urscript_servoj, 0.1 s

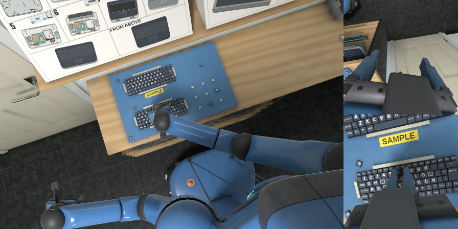R joints -53 27 59 -21 -71 57, 487 192 36, 43 0 -90, 0 -100 0, 15. L joints 76 14 106 11 -110 91, 228 644 168, 20 10 -97, 28 95 16, 94. Torso joints 790. Base. Camera 216 192 1342, 17 -4 -98, -32 -95 -2
servoj([-0.9186, 0.4732, 1.0231, -0.3670, -1.2341, 0.9948]) # right
rq_move(216) # right
servoj([1.3231, 0.2427, 1.8433, 0.1838, -1.9272, 1.5921]) # left
rq_move(0) # left
set_torso([0.790])
set_base([0.000, 0.000, 0.0000])

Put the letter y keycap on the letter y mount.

servoj([-0.9183, 0.4755, 1.0146, -0.3674, -1.2280, 0.9967]) # right
rq_move(175) # right
set_base([0.000, 0.000, -0.0002])
